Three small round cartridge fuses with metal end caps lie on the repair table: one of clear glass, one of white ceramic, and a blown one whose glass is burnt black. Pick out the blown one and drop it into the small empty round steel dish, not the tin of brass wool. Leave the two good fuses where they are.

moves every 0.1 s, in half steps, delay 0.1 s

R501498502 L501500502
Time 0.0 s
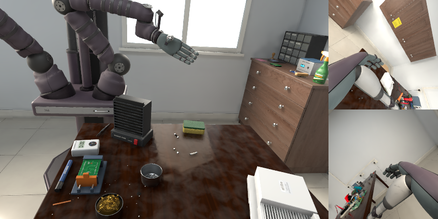C525 R332574372586513451452490413114t515476637i521609641m504609641r487610636l472611618e316496469 L514529464530507405414459470115t515524637i521391641m504391640r487390636l472389618e387497508

Lm500502500
Li498500500m500520499r500512501l500503502
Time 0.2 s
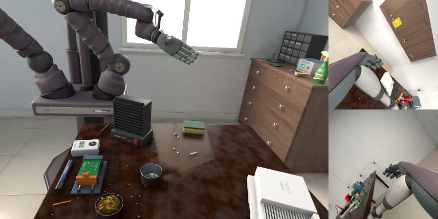C525 R332574372586513451452490413114t515476637i521609641m504609641r487610636l472611618e316496469 L514529464530507405414459470115t515524637i521391641m504391640r487390636l472389618e387497508

Li496500500m500553482r501549491l498528508
Li495500500m502566459r502571464l501567494
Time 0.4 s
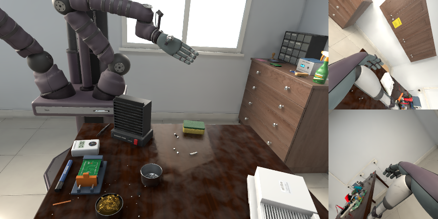C525 R333574372586513451452490413114t515476637i521609641m504609641r487610636l472611618e316496469 L514529464530507405414459470113t515524637i520391641m504403640r487397637l472391619e387497508

Li496500500m503550444r504561438l505576460
Lr502528448l507547439
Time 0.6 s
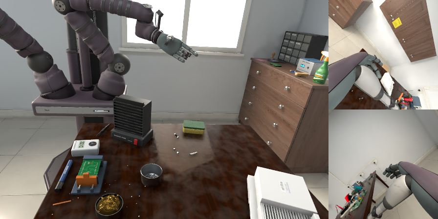C525 R333574372586513451452490413114t515476637i521609641m504609641r487610636l472611618e316496469 L514529464530507405414459470085t515525637i516391641m506459601r490462601l473456612e387497508

Lr501507474l504514453
Lm500501494r501501492l502499481
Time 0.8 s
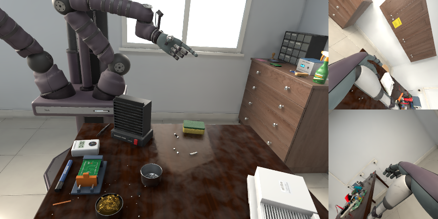C525 R332574372586513451452490413114t515476637i521609641m504609641r487610636l472611618e316496469 L514529464530507405414459470083t515525637i515391641m507464583r491467575l477470569e387497508

Lt500499500i500501500r500501495l501499494
L502500499504500498500t500489502i500512500
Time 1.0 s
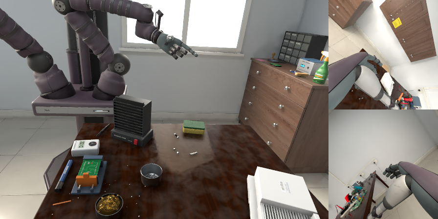C525 R332574372586513451452490413114t515476637i521609641m504609641r487610636l472611618e316496469 L514529464530507405414459470082t515525637i515391641m507465581r491468572l478469565e387497508

L502500499510502493500t500487502
L504502498518504486500t500485502i500512500
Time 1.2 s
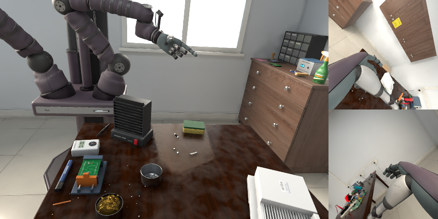C525 R332574372586513451452490413114t515476637i521609641m504609641r487610636l472611618e316496469 L514529464530508405414460470074t515520638i515397641m507465580r491468571l478469563e387497508

L504502498525506480500i500512500
L504506498531508477500i500512500
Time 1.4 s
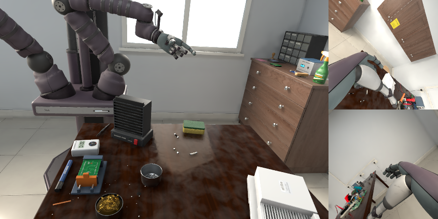C525 R332574372586513451452490413114t515476637i521609641m504609641r487610636l472611618e316496469 L514530464529511405412465469062t515511639i515404641m507465580r491468570l478469563e387497508

L504508498535510472500i500512495e501502486
L504510498537512471500t500496497i500512487
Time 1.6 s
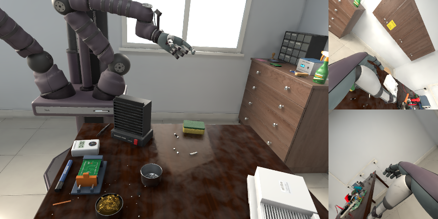C525 R332574372586513451452490413114t515476637i521609641m504609641r487610636l472611618e316496469 L514531463528518406409474468053t515507641i515413640m507465580r491468570l478469563e387497507

L505512497539512470500t500492496i500512483
L505514497537514471500t500488490i500511487
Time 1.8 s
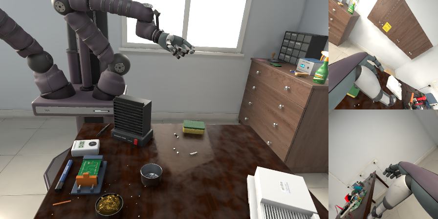C525 R332574372586513451452490413114t515476637i521609641m504609641r487610636l472611618e316496469 L515532463526528408406488470044t515503639i515424628m507465580r491468570l478469563e387497506

L506516499536516469500t500488485i500511494
L504518500534518470500t499490486i500511499e520486496
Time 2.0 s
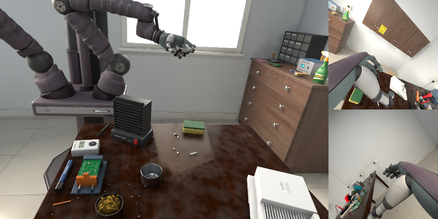C525 R332574372586513451452490413114t515476637i521609641m504609641r487610636l472611618e316496469 L515533463525533409404496472035t516497634i515429623m507465580r491468570l478469563e388497505

L504520500534520470500t499488491i500505500e524484494
L504522500534522470500t500490496i501505500e527484490
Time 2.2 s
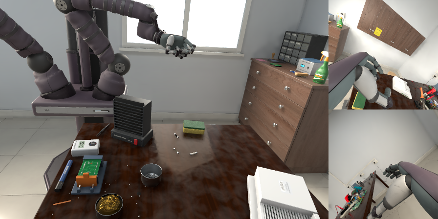C525 R332574372586513451452490413114t515476637i521609641m504609641r487610636l472611618e316496469 L515535463524540412403507477025t515490624i515436623m507465580r491468570l478469563e389495506

L506522499534524470500t501490499
L506524499532526471500t500500499i500503499m500500499
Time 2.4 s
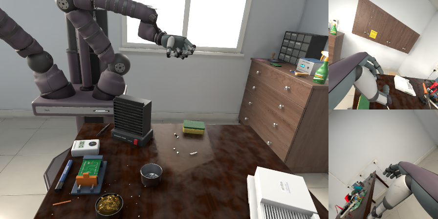C525 R332574372586513451452490413114t515476637i521609641m504609641r487610636l472611618e316496469 L515538462522548415403519486016t515482622i516438623m507465580r491468570l478469563e393493504

L505524497532528471500t500496499i501508497m500500497r500499497l500499497
L504528500531528472500t500499500i500501500m500501500r501500500l499500500
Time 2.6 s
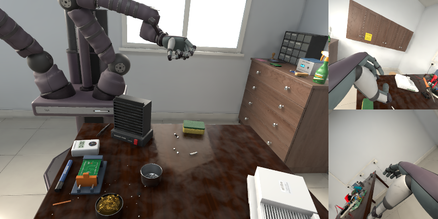C525 R332574372586513451452490413114t515476637i521609641m504609641r487610636l472611618e316496469 L516540462520553418404526493015t515481621i516439622m507465580r491468570l478469563e394493504

L504530500531530472500t501499500i500499501m500500501l500500501
L504532500528530471500t501500500i499498501e554474494
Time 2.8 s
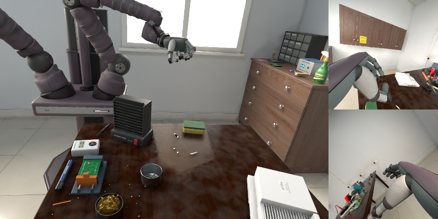C525 R332574372586513451452490413114t515476637i521609641m504609641r487610636l472611618e316496469 L516542462518559421406533503011t515479621i516442621m507465579r491468569l478468562e398491504

L506532499526532472500t500498500i499499501e559474496
L506534499526534472500e563472498
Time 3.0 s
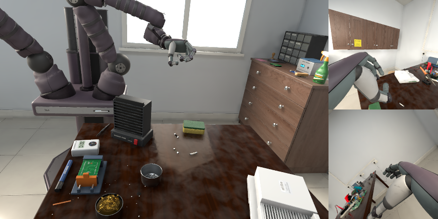C525 R332574372586513451452490413114t515476637i521609641m504609641r487610636l472611618e316496469 L516546462516565425411541517012t516479621i516440622m507465580r492468570l478468563e404487504

L506534499525534475500i500499500e568472504
L504536500524536473500e570472508
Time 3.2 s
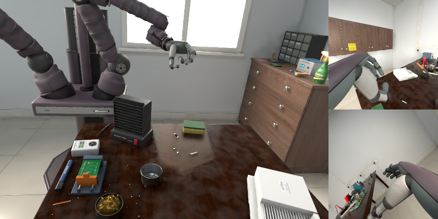C525 R332574372586513451452490413114t515476637i521609641m504609641r487610636l472611618e316496469 L516549462514569429416546529011t516477621i516439623m507465580r492468570l478468563e409485504

L504538500523536474500
L504540500521538475500
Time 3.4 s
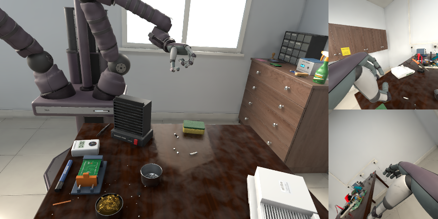C525 R332574372586513451452490413114t515476637i521609641m504609641r487610636l472611618e316496469 L517552462512573433423550540011t516477621i516439622m507465580r492468570l478468563e415483505

L506540499521538475500
L505542497519540476500
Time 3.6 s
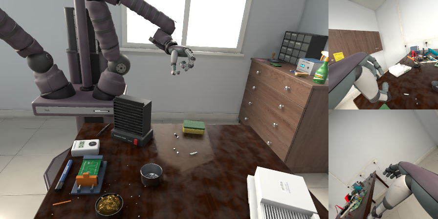C525 R332574372586513451452490413114t515476637i521609641m504609641r487610636l472611618e316496469 L517555462510575435429551548011t516477621i516439622m507465580r492468570l478468563e418482505

L505542497518540474500
L504544498519540476500e582486517
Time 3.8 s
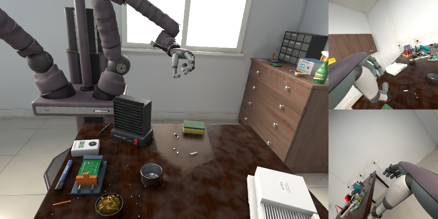C525 R332574372586513451452490413114t515476637i521609641m504609641r487610636l472611618e316496469 L517559462509578438439553559011t516477621i516439622m507465580r492468570l478468563e425480507

L504542498519542476500e578490515
L504544498517542477500
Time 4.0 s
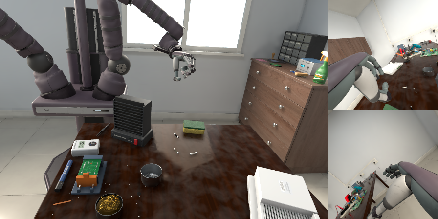C525 R332574372586513451452490413114t515476637i521609641m504609641r487610636l472611618e316496469 L517563461507582443452553570011t516477621i516439622m507465580r492468570l478468563e435478509

L503544496517542477500
L504544495515542478500
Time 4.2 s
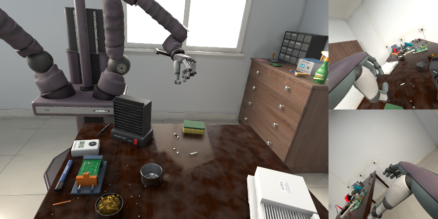C525 R332574372586513451452490413114t515476637i521609641m504609641r487610636l472611618e316496469 L518566461506583445462553576011t516477621i516439622m507465580r492468570l478468563e438478510

L504544495517542477500
L504544495517542477500
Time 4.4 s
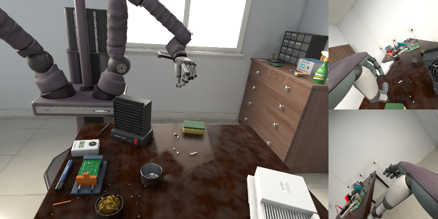C525 R332574372586513451452490413114t515476637i521609641m504609641r487610636l472611618e316496469 L518571461505586449478551583011t516477621i516439622m507465580r492468570l478468563e447478513

L503544494518542479500
L503542494519542481500
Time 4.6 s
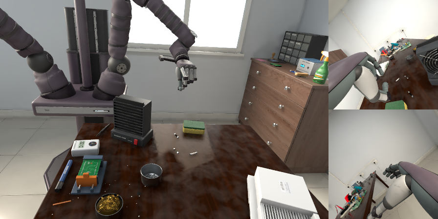C525 R332574372586513451452490413114t515476637i521609641m504609641r487610636l472611618e316496469 L518574460505588452488548587011t516477621i516439622m507465580r492468570l478468563e450478515

L502542492520542482500
L502542492520542482500
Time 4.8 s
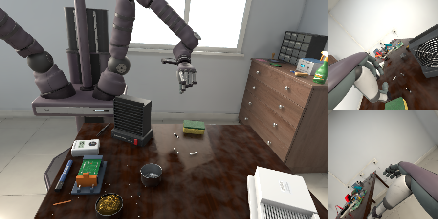C525 R332574372586513451452490413114t515476637i521609641m504609641r487610636l472611618e316496469 L518578460504590456501544590011t516477621i516439622m507465580r492468570l478468563e455478517

L502542492521542484500
L504540491522542486500
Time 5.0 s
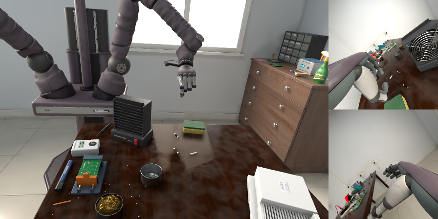C525 R332574372586513451452490413114t515476637i521609641m504609641r487610636l472611618e316496469 L519582459503593462517537592011t516477621i516439622m507465580r492468570l478468563e462480519

L503540489522544486500
L502540487521544489500
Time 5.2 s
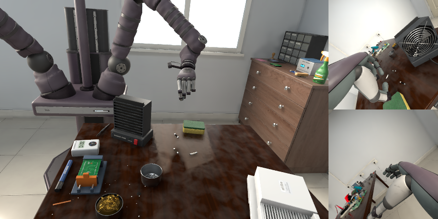C525 R333574372586513451452490413114t515476637i521609641m504609641r487610636l472611618e316496469 L519585459503594467526532591011t516477621i516439622m507465580r492468570l478468563e464480520

L502540487522544490500
L502538487522544490500
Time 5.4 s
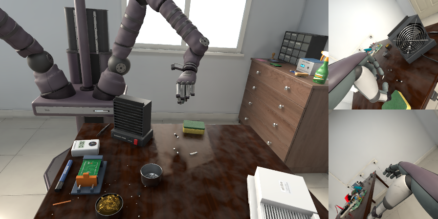C525 R333574372586513451452490413114t515476637i521609641m504609641r487610636l472611618e316496469 L519590458501596473541524588011t516477621i516439622m507465580r492468570l478468563e472483523

L504538486523544492500
L503538485521544493500
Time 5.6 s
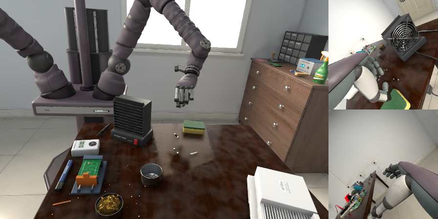C525 R333574372586513451452490413114t515476637i521609641m504609641r487610636l472611618e316496469 L519592457501598478550519585011t516477621i516439622m507465580r492468570l478468563e475484523

L504538482522544495500
L504538482520546496500e580548509
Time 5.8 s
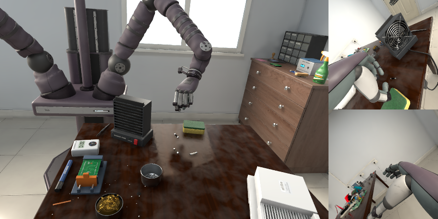C525 R333574372586513451452490413114t515476637i521609641m504609641r487610636l472611618e316496469 L519595456500599484560513579011t516477621i516439622m507465580r492468570l478468563e481486525

L504538482520546496500
L504536482520546499500
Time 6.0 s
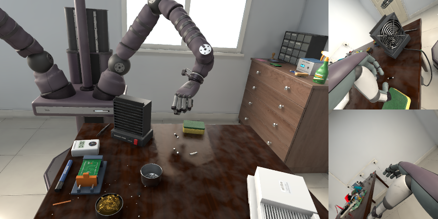C525 R333574372586513451452490413114t515476637i521609641m504609641r487610636l472611618e316496469 L520600455499600491572507569011t516477621i516439622m507465580r492468570l478468563e491492526

L503536480518546500500
L500534479518544500500
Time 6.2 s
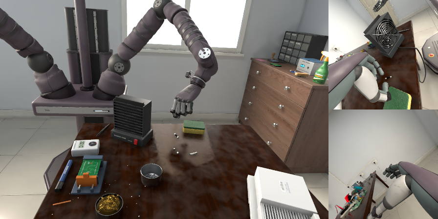C525 R333574372586513451452490413114t515476637i521609641m504609641r487610636l472611618e316496469 L520602454498600496579504562011t516477621i516439622m507465580r492468570l478468563e494494525

L501532481516540500500
L500526484514536501500
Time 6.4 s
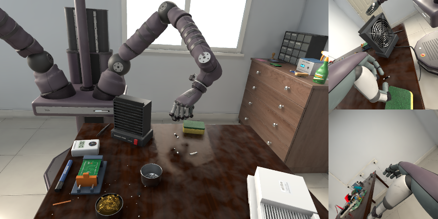C525 R333574372586513451452490413114t515476637i521609641m504609641r487610636l472611618e316496469 L520605452498600502587501549011t516477621i516439622m507465580r492468570l478468563e502501522

L502520487510530502500
L500514491508522502500
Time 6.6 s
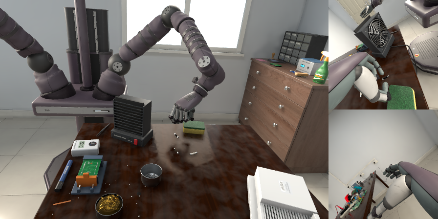C525 R333574372586513451452490413114t515476637i521609641m504609641r487610636l472611618e316496469 L520608450497600506591500541011t516477621i516439622m507465580r492468570l478468563e505505520

L499510494505516502500
L500506496503510501500
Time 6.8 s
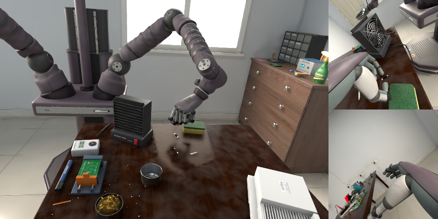C525 R333574372586513451452490413114t515476637i521609641m504609641r487610636l472611618e316496469 L520608450497600507593500537011t516477621i516439622m507465580r492468570l478468563e506507519

hold
L500500500500504500500
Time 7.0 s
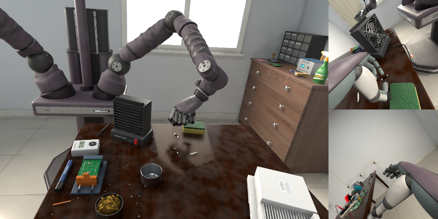C525 R333574372586513451452490413114t515476637i521609641m504609641r487610636l472611618e316496469 L521609449497600508594500534011t516477621i516439622m507465580r492468570l478468563e507508518

L498498501
hold
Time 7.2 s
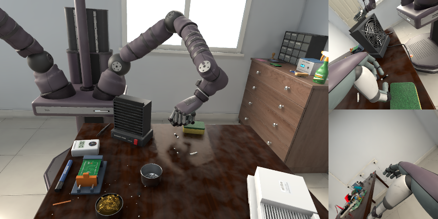C525 R333574372586513451452490413114t515476637i521609641m504609641r487610636l472611618e316496469 L521609449497600508594500533011t516477621i516439622m507465580r492468570l478468563e508508517

hold
hold
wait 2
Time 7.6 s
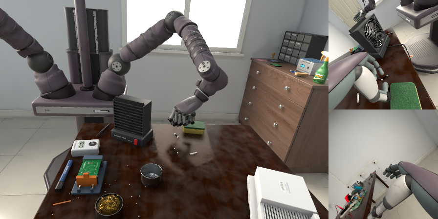C525 R333574372586513451452490413114t515476637i521609641m504609641r487610636l472611618e316496469 L520609449497600508594500533011t516477621i516439622m507465580r492468570l478468563e508509517

L497496504
hold
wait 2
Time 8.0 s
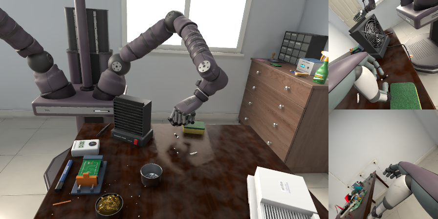C525 R333574372586513451452490413114t515476637i521609641m504609641r487610636l472611618e316496469 L520609450497600508594500533011t516477621i516439622m507465580r492468570l478468563e508508517

hold
L499498498
L497498495
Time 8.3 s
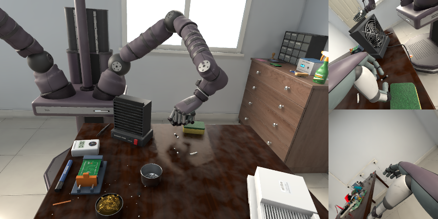C525 R333574372586513451452490413114t515476637i521609641m504609641r487610636l472611618e316496469 L520609450497600508594500533011t516477621i516439622m507465580r492468570l478468563e507508517

L494500492
L493500490
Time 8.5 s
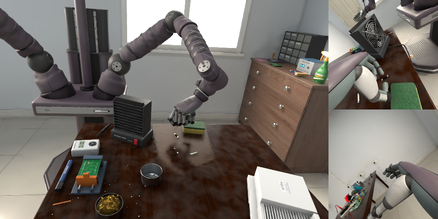C525 R333574372586513451452490413114t515476637i521609641m504609641r487610636l472611618e316496469 L520609449497600508594500533011t516477621i516439622m507465580r492468570l478468563e508508517

L493500490
L492500489
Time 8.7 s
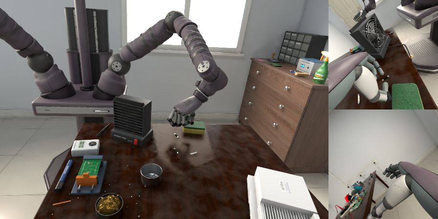C525 R333574372586513451452490413114t515476637i521609641m504609641r487610636l472611618e316496469 L519609448497600508594500533011t516477621i516439622m507465580r492468570l478468563e508509517

L493502490
L493504490
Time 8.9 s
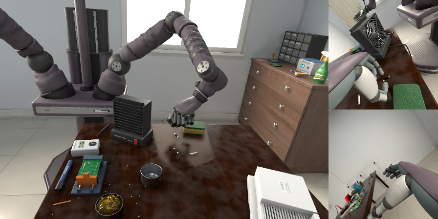C525 R333574372586513451452490413114t515476637i521609641m504609641r487610636l472611618e316496469 L519609447497600508594500533011t516477621i516439622m507465580r492468570l478468563e508509516

L493504490
L493506490
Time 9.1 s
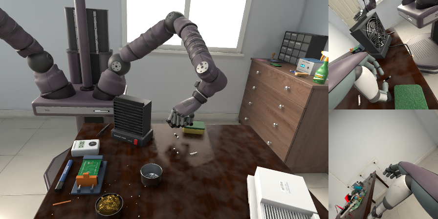C525 R333574372586513451452490413114t515476637i521609641m504609641r487610636l472611618e316496469 L518610446497600508594500533011t516477621i516439622m507465580r492468570l478468563e508509516

L494506492
L494508492
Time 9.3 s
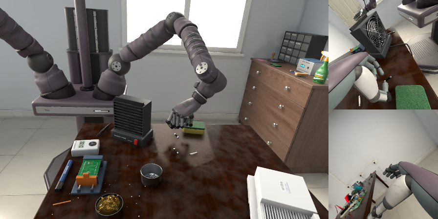C525 R333574372586513451452490413114t515476637i521609641m504609641r487610636l472611618e316496469 L518610445497600508594500533011t516477621i516439622m507465580r492468570l478468563e509510515

L494508494
L494510494
